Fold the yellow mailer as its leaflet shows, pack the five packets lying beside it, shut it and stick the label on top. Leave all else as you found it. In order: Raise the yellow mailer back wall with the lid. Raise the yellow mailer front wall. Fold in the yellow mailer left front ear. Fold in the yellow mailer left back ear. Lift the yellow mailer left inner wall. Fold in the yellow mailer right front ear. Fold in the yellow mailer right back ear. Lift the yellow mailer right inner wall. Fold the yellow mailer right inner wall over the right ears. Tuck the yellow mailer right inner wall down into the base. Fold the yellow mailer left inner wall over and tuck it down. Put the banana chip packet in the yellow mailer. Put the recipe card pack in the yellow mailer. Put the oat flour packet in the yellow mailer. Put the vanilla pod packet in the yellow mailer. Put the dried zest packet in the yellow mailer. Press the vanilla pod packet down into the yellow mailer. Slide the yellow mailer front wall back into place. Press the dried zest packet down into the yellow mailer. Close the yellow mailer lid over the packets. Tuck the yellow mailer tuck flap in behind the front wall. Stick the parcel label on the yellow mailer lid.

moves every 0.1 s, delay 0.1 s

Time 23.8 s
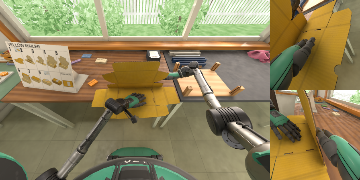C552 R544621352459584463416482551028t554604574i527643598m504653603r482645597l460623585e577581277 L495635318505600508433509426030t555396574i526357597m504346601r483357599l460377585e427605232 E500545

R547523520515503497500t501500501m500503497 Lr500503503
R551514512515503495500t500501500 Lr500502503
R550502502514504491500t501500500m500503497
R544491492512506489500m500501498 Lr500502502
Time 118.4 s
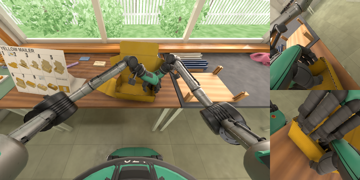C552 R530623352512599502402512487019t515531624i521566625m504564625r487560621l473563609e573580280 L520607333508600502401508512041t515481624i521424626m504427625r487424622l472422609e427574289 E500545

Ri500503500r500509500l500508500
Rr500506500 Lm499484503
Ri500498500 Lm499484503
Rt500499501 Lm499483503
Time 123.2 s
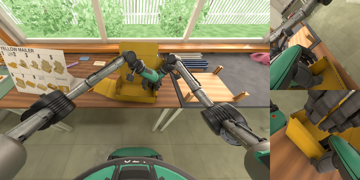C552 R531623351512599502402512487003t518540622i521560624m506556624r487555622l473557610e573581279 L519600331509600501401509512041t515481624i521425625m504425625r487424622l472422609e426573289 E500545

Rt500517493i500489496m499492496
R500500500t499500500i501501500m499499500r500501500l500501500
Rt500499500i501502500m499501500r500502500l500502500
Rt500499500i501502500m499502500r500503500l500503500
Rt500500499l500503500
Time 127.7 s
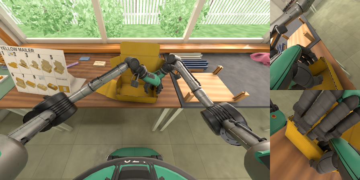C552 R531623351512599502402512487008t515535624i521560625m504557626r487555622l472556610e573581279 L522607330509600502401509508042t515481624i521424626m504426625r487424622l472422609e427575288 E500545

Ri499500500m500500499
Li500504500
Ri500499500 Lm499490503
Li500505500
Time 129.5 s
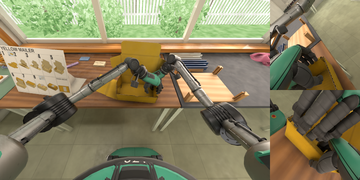C552 R531623352512599502402512487009t516535624i521561626m504557625r487555622l472556610e573581280 L523607331510599502401510508042t515481624i521424626m504425626r487424622l472422609e427575288 E500545

Rt500504499 Lm499488502
Rt500506498i500498500m500499500
Rt500508497i500497499m500498499
Rt500510497i500496499 Li500508499
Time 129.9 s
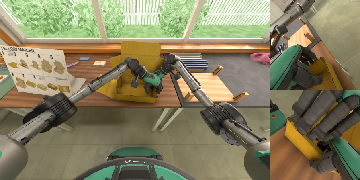C552 R531623352512599502402512487009t516535624i521561625m504557625r487555622l472556610e573581280 L523607330510599502401510508042t515481624i521424625m504425625r487424622l472422609e427575288 E500545

Rt500511497i500496499m501497499
R500500501t501511496i500496499
Rt501512496i500495499 Lm499487502
hold
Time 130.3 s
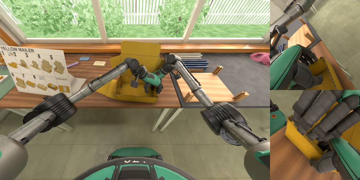C552 R531623352512599502402512487006t516537624i521560625m504556625r487555622l472556610e573581280 L523607330510599502401510508042t515481624i521424625m504426625r487424622l472422609e427575288 E500545

R500501501t501513496m500497499r500499500l500499500 L498512500
L497512500
R500502501 L497513500i500508499
R500503501t501512496i499494498 Lm500486502
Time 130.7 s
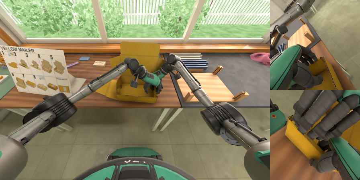C552 R531623352512599502402512487005t516538624i521560625m504556625r487554622l472556610e573581280 L522607331510599502401510508042t515481624i521424625m504425625r487424622l472422609e427575288 E500545

L497514500m500486503
R500504501 Li500509500
hold
hold
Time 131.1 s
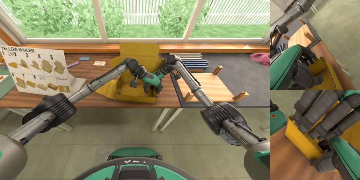C552 R531624352512599502402512487005t516537624i521559625m504556625r487554622l472555610e573581280 L522607331511599502401511507043t515481624i521423625m504425625r487424622l472422609e426575288 E500545

hold
R500503501t500506498i500498499m500499499 Li500511499
R500502501t500499500i500501500m500501500
R500501501r500501500l500501500
Rt500499500i500502500m500502500r500502500l500502500 Li500512498
Rt500499500i500502500m500503500r500503500l500503500 Lm499488502
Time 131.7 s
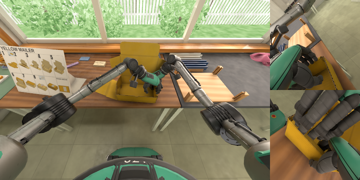C552 R531623352512599502402512487008t516535624i521560625m504557625r487554622l472556610e573581280 L522607331511599502401511507043t515481624i521423626m504424626r487424622l472422609e426575288 E500545

Rt500497500i500504500m500504500r500504500l500504500
Ri500503500r500504500l500504500 Li499512498
Rt500497500i500501500m500503500
Rm500503500r500507500l500507500 L498514500i499513498
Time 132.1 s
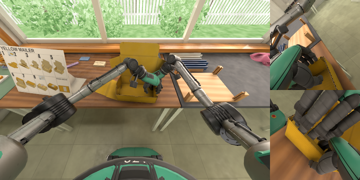C552 R531624352512599502402512487015t516532624i521564625m504561625r487559622l473560610e573581280 L522607331511599502401511507042t515481624i521424625m504425625r487424622l472422609e426575288 E500545

Rt499498500 Li500513498
Rr500504500
R501501502
hold
Li500513498
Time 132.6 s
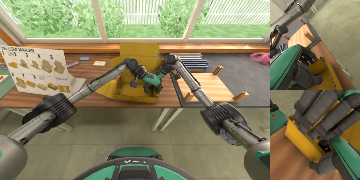C552 R531624352512599502402512487018t515530624i521563625m504563625r487564622l473567610e573581280 L522607331511599502401511507042t515481624i521424625m504425625r487424622l472422609e426575288 E500545

hold
Li500514498m500486503
L498512500
L499509500500500503500
L499506500500500502500
L500503500500500501500
L500500500500501501500
L500498500500501501500i499505499
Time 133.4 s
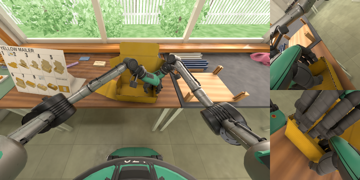C552 R531624352512599502402512487018t515530624i521563625m504563625r487564622l473567610e573580279 L522606330511599502401511507041t515481624i521426625m504425626r487424622l472422609e426575288 E500545

Rt500501500 L501494500i500491501m500500499
Ri501500500l500499499 L501492500500500500500i500489502m500505499
L500493500i500491501m500510498
Rl499499500 Lm500510498
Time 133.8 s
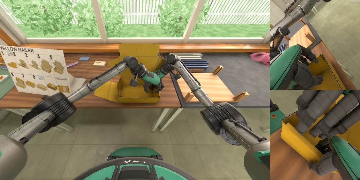C552 R531624352512599502402512487020t515529624i521564625m504563625r487564622l473567609e573580279 L522605330511599502401511508045t515481624i521429625m504415627r487424622l472422609e426575288 E500545

Rl499500500 Li500498500
Rt501502500
hold
L500498498500495500500t500506500i500494500m500494500r500494500l500494500
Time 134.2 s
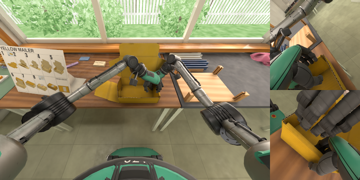C552 R531624352512599502402512487020t515529625i522565625m504563625r487564622l473566609e573580279 L522604330511599502401511508042t515481624i521425625m504424625r487424622l472422609e426574288 E500545

Rt500503500i499499501 L501495495501487499500t500512500i500488500m500489500r500488500l500488500
Rl499501500 L501495492501480498500t500515500i500486500m500486500r500486500l500487499
Ri499498500 L501499490501475498500i500490500r500490500
Rl499501501 L501502489502473499500l500497499
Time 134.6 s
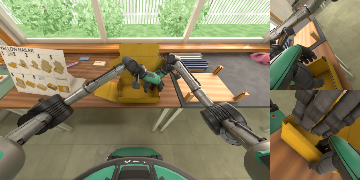C552 R531624352512599502402512487020t515529625i521565626m504563625r487564622l473566609e573580279 L522602329512599504401512490063t515492624i521414625m504414625r487413622l472411609e422576286 E500545

Rt501502499i500498499 L502502489502473498500
L503501489501473498500
L503501489501473498500
Rl500499500 L502504491502479498500
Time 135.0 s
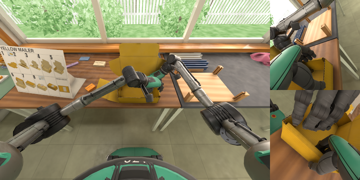C552 R531624352512599502402512487019t515529625i521564626m504563625r487564622l472567610e573580279 L523603324512599511414515452073t515497624i521410625m504409625r487409622l472408608e420582280 E500545

Rt500503499 L501510496501489499500
Ri501498499 L500512499
L500510500500500501500
Rl499499499 L500508500
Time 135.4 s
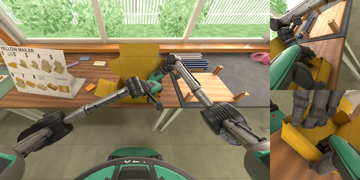C552 R531624352512599502402512487019t515530624i521564626m504563625r487564622l472567610e573580279 L523606322511598514425518436073t515497624i521410625m504409625r487409622l472408608e422587276 E500545

L500507500
L500506500
hold
Ri499498500
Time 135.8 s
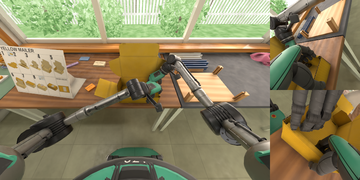C552 R531624352512599502402512487019t515530624i522564625m504563625r487564622l472566609e573581279 L523608322511598515425518436073t515497624i521409625m504409625r487409622l472408608e422587275 E500545

L499504500
Rl500501500 Li501502501
R500500498500501500500t501503500i500499500
R501500494500504500500
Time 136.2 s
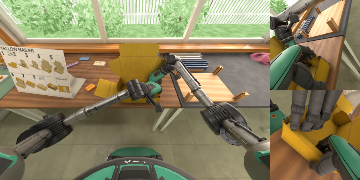C552 R531624352512599502402512487018t515530624i521563625m504563625r487564622l472566609e573581279 L523608322512598515425519436074t515497624i521408625m504409625r487409622l472408608e421587275 E500545

R501500491500506501500 Li500503500
R501500490500506501500 Li500504500
R501500491500506501500t501502499
R501500491499506501500t501501499
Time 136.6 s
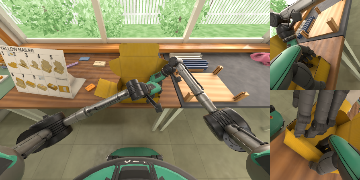C552 R531624348511599501401511495017t515531624i521563626m504563625r487564622l472566609e576583275 L523608322512598515425519436074t515498624i521408625m504409625r487409622l472408608e421587275 E500545

R501500493499504500500
R500500496500502500500i500499499m500500501 Li500505501
R500500499
Rt500500501 Li499505501
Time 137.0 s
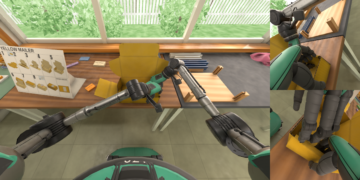C552 R531624345510599500401510500017t516531624i521563625m504564625r487564622l472566609e578585272 L523608322512598515425519436074t515498624i521408625m504409625r487409622l472408608e421587275 E500545

Li499506501
Rt500499501
Rt500499500
Ri500500501
R500500500 Li500506500
hold
Li500506500
Ri500499499m500500499
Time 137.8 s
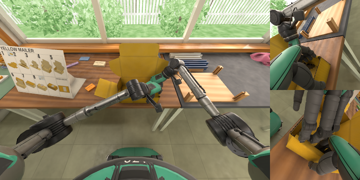C552 R531624345510599500401510500019t515530624i521564626m504564626r487564622l472566609e578585272 L523608322512598515425519436074t515498624i521409625m504409625r487409622l472408608e421587275 E500545

Rt500503500i500498499m500496499r500497500l500498500
R501499500t500505500m500494500r500495500l500495500 Li500506501
R502499500t500505500i500499500m499500500r500495500
R502499500t500501499m500500499r500495500l500495500 Li500507501
R502499500t500507497i500497499m500498498r500498499
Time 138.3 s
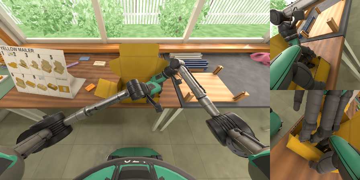C552 R531624345510599500401510500014t515533625i521562625m504562626r487560622l472562609e578585272 L523608322512598515425519436073t515498624i521409625m504409625r487409622l472408608e421587275 E500545

R502499500t501514495i500493498m500495499r500497499
R502499500t502518494i500491497m500495499r501496498
hold
Ri499492497m501495498l500499500 Li500506500
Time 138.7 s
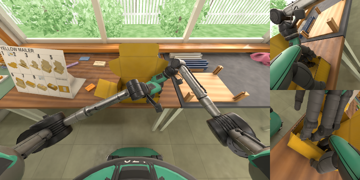C552 R532623345510599500401510500006t516539623i521559624m504560625r487559622l472560609e578585271 L523608322512598515425519436073t515498624i521410626m504409625r487409622l472408608e421587275 E500545

Rt501513495l500498500
hold
Ri500492498m500495498
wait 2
R500500500t502514495m500495498 L499505499
L498506499
R500501500 L498507500
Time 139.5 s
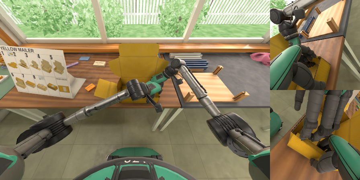C552 R532623345510599500401510500005t516539623i521559625m504559625r488559621l472558609e578585271 L523608322512598515425519436073t515498624i521410625m504409625r487409622l472408608e421587275 E500545

R500501500 L498508500i501506501
R500502500 L498509500
L498510500
L498510500
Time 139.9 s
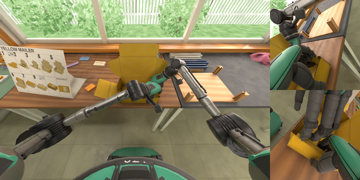C552 R532624345510599500401510500005t516539623i521558625m504559625r488558621l472558609e578585272 L523609323513598516425520437074t515498624i521409625m504409625r487409622l472408608e421588274 E500545

hold
hold
L497485499499499501500i500508501
L495461500500497500500
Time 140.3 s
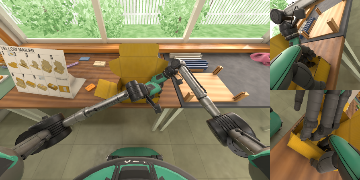C552 R532624346510599500401510500005t516539623i521558625m504559625r488558621l472558609e578585272 L523609323513598516425521437074t515498624i521408625m504409625r487409622l472408608e421588274 E500545

L495446510502492499500i500502500
L494446520502487499500i500495499e514484522
Rt502515494m500494497r500499500l500499500 L494448527502484499500
L494450532502483499500
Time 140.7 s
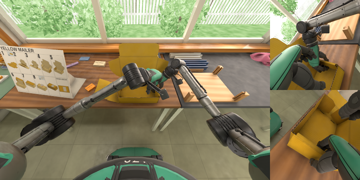C552 R532623345510599500401510500005t516539623i521558625m504559625r488558621l472558609e578585272 L520586328513597521436524427072t515498624i521412626m504409625r487409622l472408608e423583280 E500545

L495453534502481498500i500498500
L495455536503480498500e517468527
L495457538504479498500e515461527
L495458541504477498500e515457525
